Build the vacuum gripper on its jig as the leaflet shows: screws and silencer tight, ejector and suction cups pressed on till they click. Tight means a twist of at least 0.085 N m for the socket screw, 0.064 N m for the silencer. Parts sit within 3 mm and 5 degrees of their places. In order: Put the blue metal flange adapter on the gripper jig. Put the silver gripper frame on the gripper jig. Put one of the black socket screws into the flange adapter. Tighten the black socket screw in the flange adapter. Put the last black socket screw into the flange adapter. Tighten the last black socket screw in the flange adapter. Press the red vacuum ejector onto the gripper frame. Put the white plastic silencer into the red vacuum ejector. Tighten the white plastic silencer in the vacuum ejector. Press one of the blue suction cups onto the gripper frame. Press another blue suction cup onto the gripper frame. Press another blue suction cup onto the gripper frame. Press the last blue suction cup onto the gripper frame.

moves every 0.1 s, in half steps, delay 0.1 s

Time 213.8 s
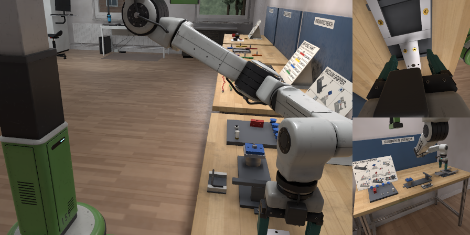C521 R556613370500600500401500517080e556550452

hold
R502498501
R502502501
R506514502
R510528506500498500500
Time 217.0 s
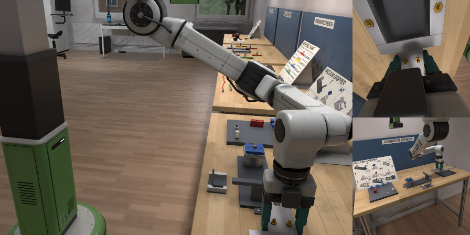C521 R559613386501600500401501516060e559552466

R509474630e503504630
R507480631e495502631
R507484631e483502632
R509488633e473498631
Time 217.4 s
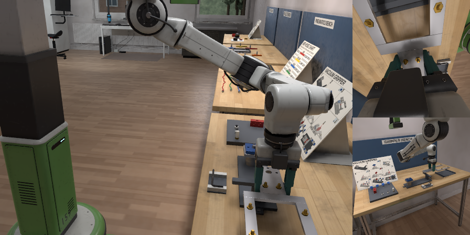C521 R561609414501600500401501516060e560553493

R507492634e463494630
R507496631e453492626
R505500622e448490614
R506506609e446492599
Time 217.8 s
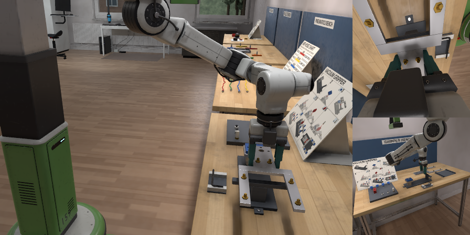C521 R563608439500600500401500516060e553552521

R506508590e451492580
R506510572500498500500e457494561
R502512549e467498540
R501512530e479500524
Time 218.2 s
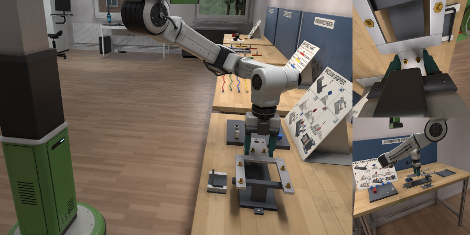C521 R565610459500600500401500516060e543550538

R499508513e489500512
Re496500505
R500496500497500500500
hold
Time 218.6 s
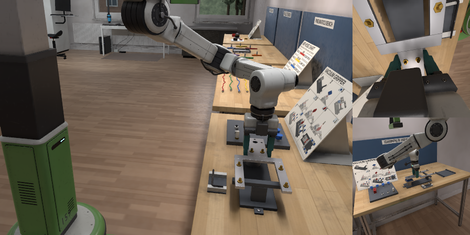C521 R565612463500600501401500515060e540550541

hold
R498498499
R498500499
R498504499
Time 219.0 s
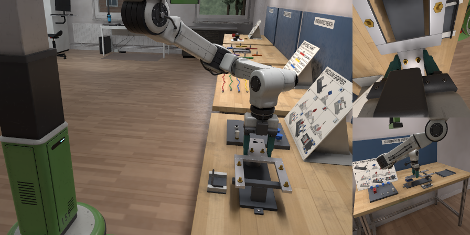C521 R565612463500600500401500515060e540551542

R498506499
R498508499
R500508500
R500508500
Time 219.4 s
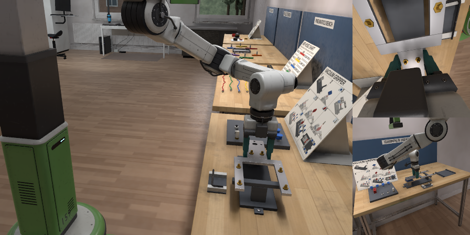C521 R565614463500600500401500515060e539551541

R500504500
R500502500
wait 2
R500502500502500501515
R500502500502500501512
hold
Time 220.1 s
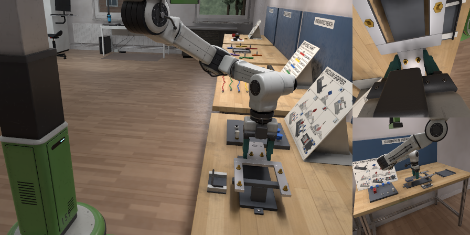C521 R565615463500600499401500515060e539552542

hold
hold
hold
hold
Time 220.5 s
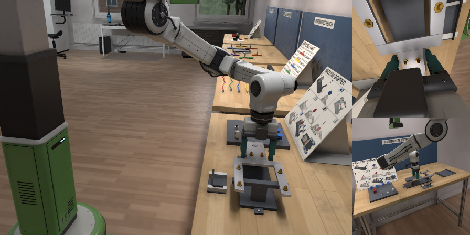C521 R565615463500600500401500515072e539552541

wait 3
R498484499
R499468502
R499456513
R501452530500496500460
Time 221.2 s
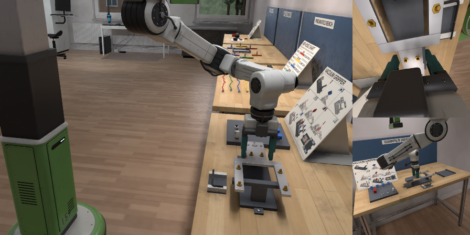C521 R565613463500600500401500515072e540551542

R500464561500480500460
R498480591500460500460
R498492615500440500500e410494573
R498500626500428500500
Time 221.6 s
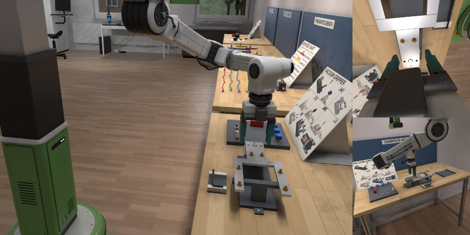C521 R565605475500600500400500500072e532547551

R497506631500422500464
R497510631502420501500
R497512631502420501500
R497514631500420500500
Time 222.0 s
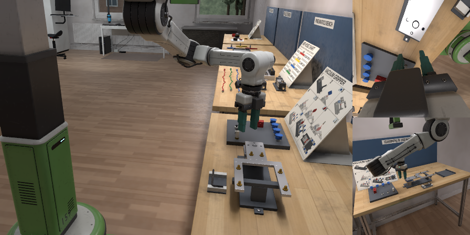C521 R565606503500600500416500446039e509548564

R498518621500420500500
R500520606502422501500e439512505
R499520587502434501500e456510501
R498520570501452498500e467510498
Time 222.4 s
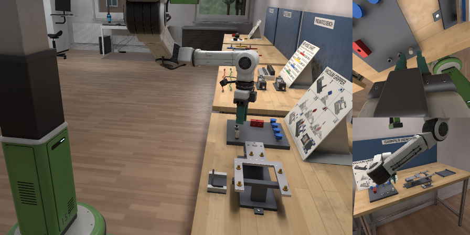C521 R565609529500600499461499408030e492552567

R499520547501474498500
R500518527
R501512511
hold
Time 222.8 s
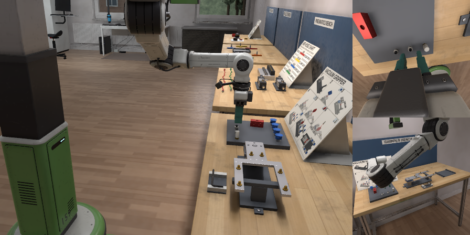C521 R565614540500600500483500401030e486553567

hold
R498498499
R498502499
R498516499
R498532499
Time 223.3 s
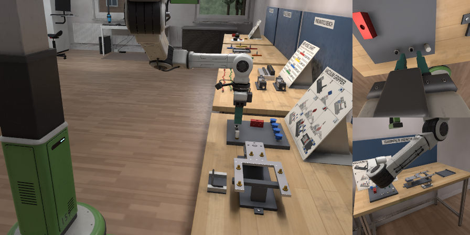C521 R565614540500600500483500402030e486554567

R498538499
R500536500
R500526500
R498516499500500500470
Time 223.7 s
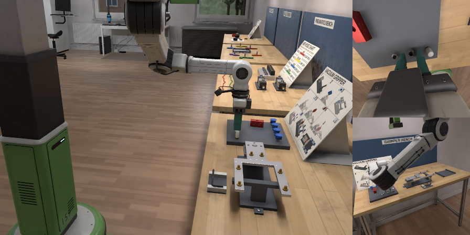C521 R565622540500600500482500402030e486557565

R500508500
hold
hold
hold
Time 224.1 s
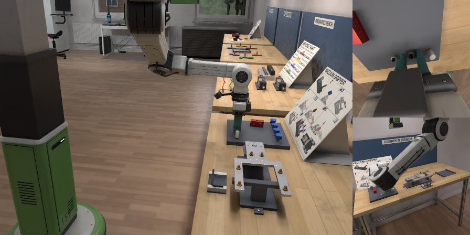C521 R565624540500600500483500402030e486558564

hold
hold
hold
hold
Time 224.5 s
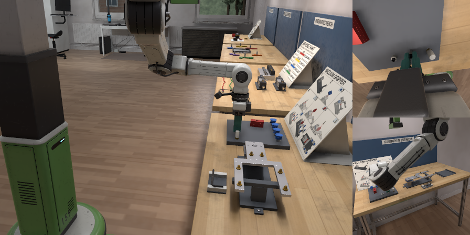C521 R565624540500600500482500402008e486558564

hold
R500484500
R500466497
R501450493
R502440483500494500500
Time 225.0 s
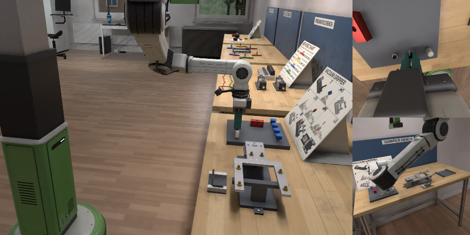C521 R565620540500600500483500402008e486557565

R507442453500472500500e527492502
R513452421500446500500
R515464401499422502500
R516468394499408502500
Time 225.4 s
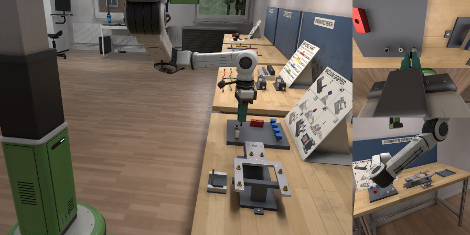C521 R567608528501600500511500401008e491556565

R517474390500402500500
R517478387500400500500e571552434
R515482391500400500500e568550429
R515486401500402500500e562536438
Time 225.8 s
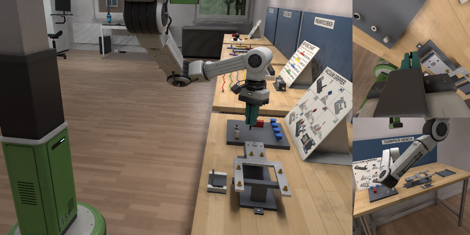C521 R570603504500600500574500433008e504567553

R513492413500404500500e558516455
R512498425500400500500e550504467
R510502437498398499500e541500472
R507508453498412499500e529492488
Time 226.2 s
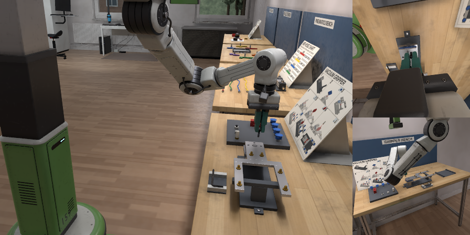C521 R572601486500600500600500500008e517572542

R504514471500432500500e520484504
R502510489500462500500e509486508
R500502497498486499500e502494504
hold
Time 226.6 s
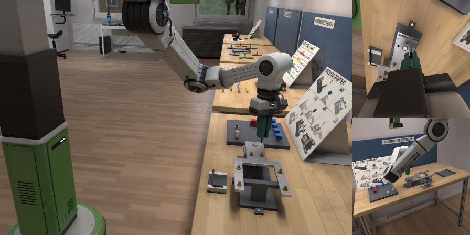C521 R573603481500600500592500540008e522570541

hold
R500508500
R500516500
R500516500
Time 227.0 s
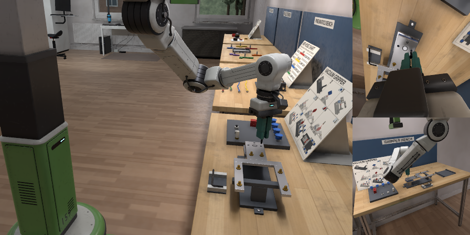C521 R573605481500600500591500540008e522570541

R500510500
R500508500
R500506500
R500504500
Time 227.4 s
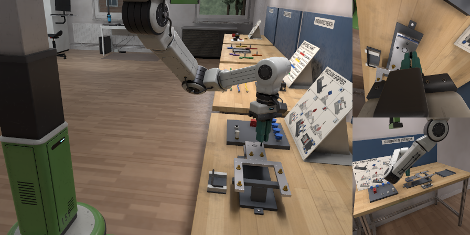C521 R573607481500600500591500540008e520571541

hold
hold
hold
R500504500
R500510500
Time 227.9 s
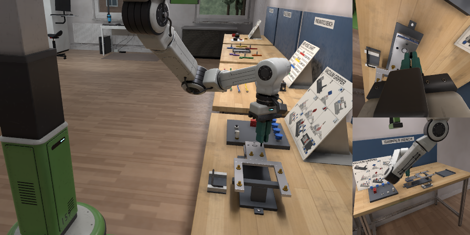C521 R573607481500600500591500540008e520571541

R500514500
R500512500
R500508500
R500506500500508500500
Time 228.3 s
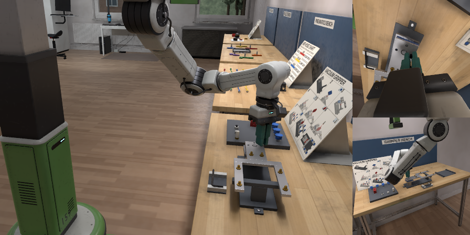C521 R573610481500600500591500540008e519572540

R500504500500550500500e511476518
R500502500500592500500
R500502500500614500500e528444535
R500502500500618500500
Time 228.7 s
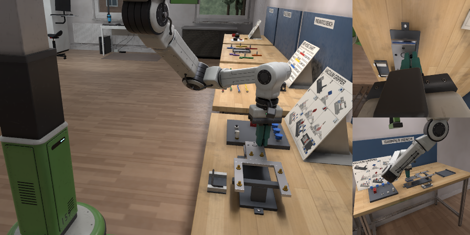C521 R573611481500600500600500496008e521568543

R500502500501618498500
R500502500501618498500e528444522
R500502500500618500500
R500502500500618500500
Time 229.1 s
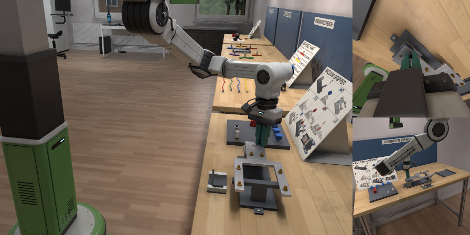C521 R573611481500600500561500421008e527556549

R501502498501618498500e526448512
R501502498501618498500
R501502498501618498500
R501502498500618500500
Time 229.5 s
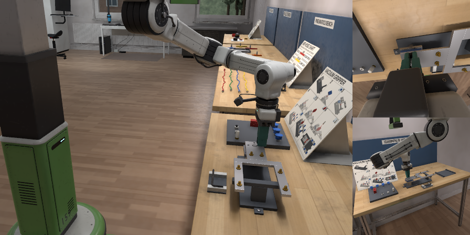C521 R573611481500600500489500401008e532545552

R501502498500618500500e523456501
R501502498501618498500
R501502498500618497500
R501502498498618499500e518456500
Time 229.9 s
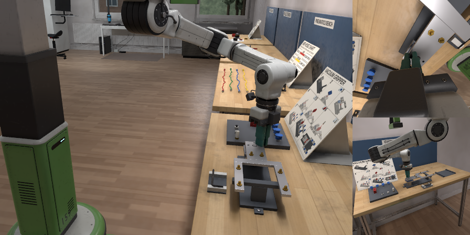C521 R573611481500600500411500455008e537536553

R501502498500618500500
R501502498500618500500
R501502498500618500500
R501502498498618499500e514466496
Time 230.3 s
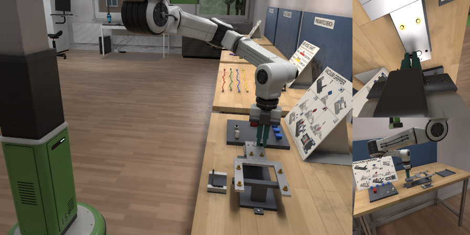C521 R573611481499600500408500540008e540528552

R500502497498616499500
R500502497501614498500e504496498
R501502498501614498500
R500502500500616500500e500500500
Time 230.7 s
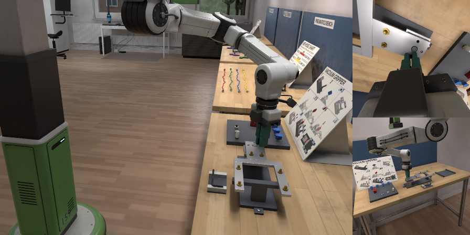C521 R573611481500600500460500592008e543523551

R500502500499616502500e495510503
R500502500500610500500
R500502500500574500500
R500502500500530500500
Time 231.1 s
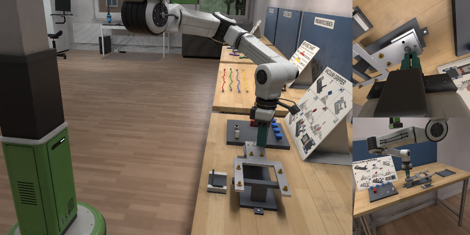C521 R573611481500600500549500587008e543523551

hold
hold
R500502500500500500514
R500502500500500500508
hold
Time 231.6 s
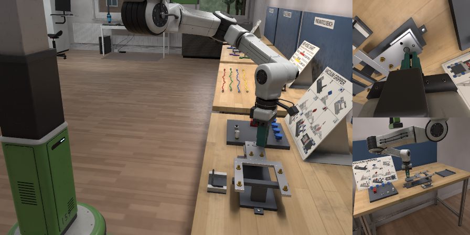C521 R573611481500600500555500584008e543522551

hold
hold
hold
R500498500500480500500
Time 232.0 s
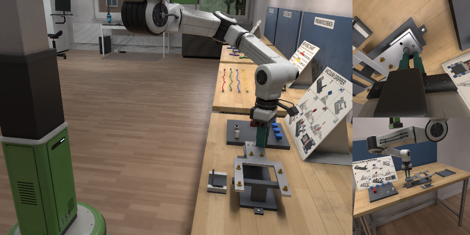C521 R573611481500600500555500584016e543522551

R500496500500436500500
R500496500500400500500
R500498500500384500500
R498500499500382500500
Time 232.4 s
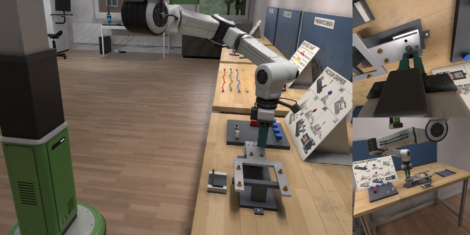C521 R573611481500600500516500599016e541525552

R498500499500382500500e486534501
R500500500500382500500
R500500500500382500500
R500500500501382498500
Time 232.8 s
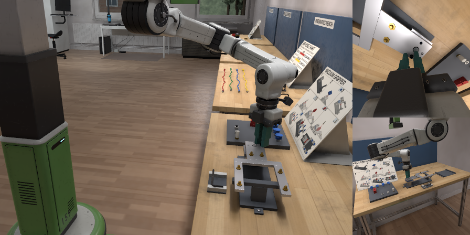C521 R573611481500600500434500575016e538533553

R500500500501384498500e484536497
R500500500500384500500
R500500500500382500500
R498500499500382500500e481544491
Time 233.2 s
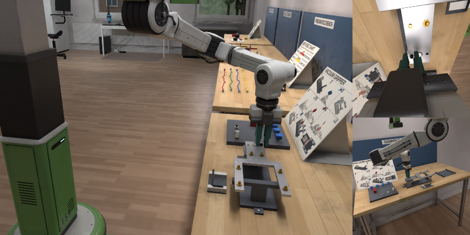C521 R573611481501600500400501509016e534542553

R498500499500382500500
R500498500500382500500
R500498500500382500500
R500500500500384500500e479548482
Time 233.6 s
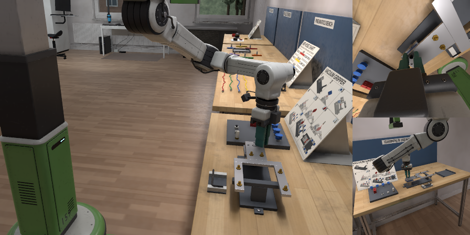C521 R573611481500600500438500421016e529552551

R500500500500384500500
R500500500500382500500
R498500499500382500500e477552472
R498500499500382500500
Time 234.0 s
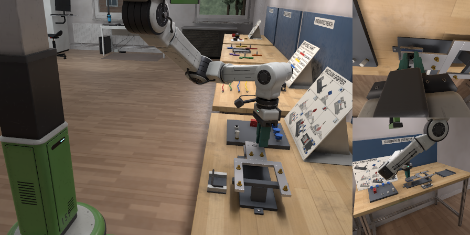C521 R573611481500600500521500402016e523564546

R500500500500382500500
R500500500500382500500e475550459
R500500500500384500500
R500500500500384500500e479542457
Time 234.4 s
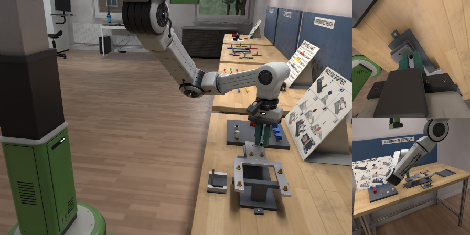C521 R573611481500600500583500444016e518575538

R498500499500382500500e488524474
R500500500500400500484e497506492
R500500500500446500500
hold
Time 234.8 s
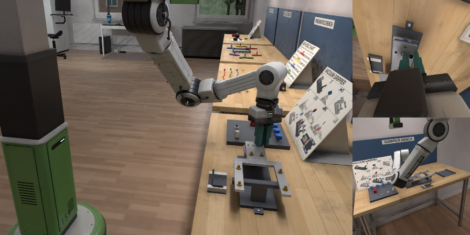C521 R573611481500600500594500534016e515581532

hold
hold
hold
hold
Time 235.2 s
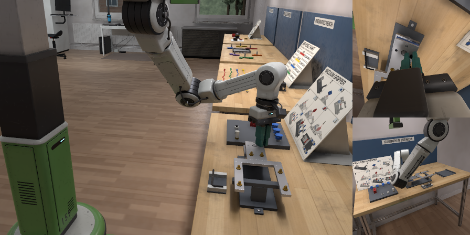C521 R573611481500600500592500540009e514581532

hold
R500498500500548500500e513478525
R500498500500596500500
R500498500501616498500e527446548
R500498500501618498500
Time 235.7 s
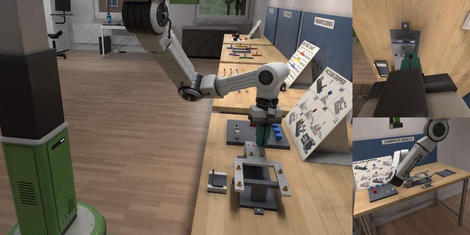C521 R573611481500600500600500496009e517577536

R502500501500620500500
R502500501500620500500e531442538
R502500501501618498500
R500500500501618498500
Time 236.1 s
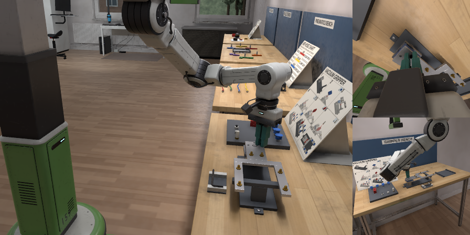C521 R573611481500600499569500428009e522565545

R501500498501620498500e527442524
R501500498500620500500
R503500500500618500500
R503500500501618498500
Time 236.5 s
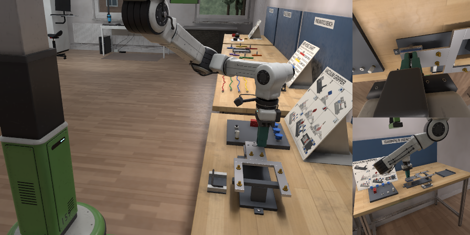C521 R573611481499600500478500403009e528554550

R501500498500618497500e526446512
R501500498498618499500
R501500498500618500500
R501500498501618498500
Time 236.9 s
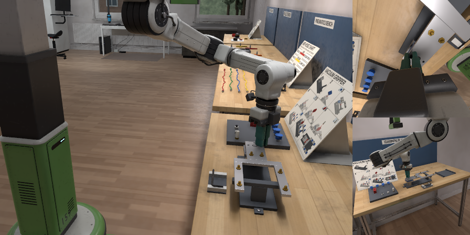C521 R573611481500600500411499455009e533543553

R501500498500618497500
R501500498498618499500e518458500
R501500498500618500500
R501500498500618500500
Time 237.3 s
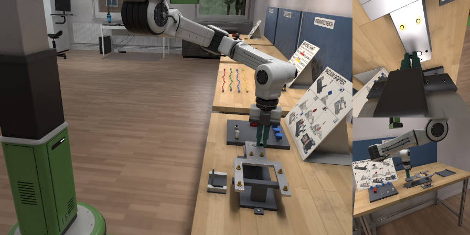C521 R573611481500600500404500529009e537534553

R501500498500618500500e518460497
R501500498498618499500
R500500500498618499500
R500500500500618497500
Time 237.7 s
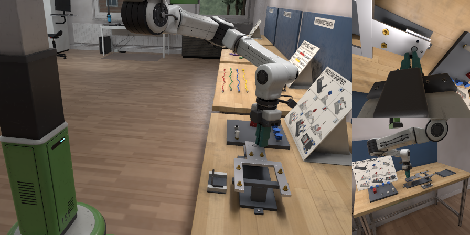C521 R573611481499600500472500596009e541526552

R501500498501616498500
R501500498500608500514e503494500
R501500498500570500507
R500500500500526500500e495510503
